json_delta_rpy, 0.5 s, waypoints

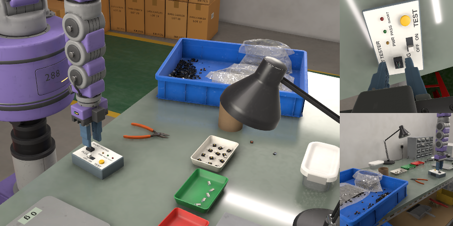R 406 -101 76, 0 -1 -100, -10 -99 1, 29. Base. Camera 1186 -918 798, -46 74 -49, 84 54 2

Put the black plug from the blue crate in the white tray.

{"arm": {"position": {"x": 2.5, "y": 15.0, "z": 84.5}, "rotation": {"roll": 0.3, "pitch": 0.0, "yaw": 1.5}}}
